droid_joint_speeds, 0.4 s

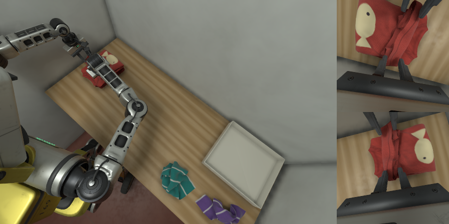R joints 76 2 -77 69 -111 69 -4, 534 117 891, 25 38 -89, 92 -38 10, 29. L joints 94 33 -103 60 -75 75 -84, 588 229 894, 7 -15 -99, -94 32 -11, 31. Torso joints 364. Base. Camera 163 -376 1653, 35 5 -94, 34 -94 8

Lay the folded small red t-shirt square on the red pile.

[0.09, 0.01, 0.06, -0.09, 0.09, 0.07, -0.10, 0.78, 0.05, -0.15, 0.04, -0.22, 0.04, 0.11, -0.06, 0.78, 0.000, 0.000, 0.000, 0.000]
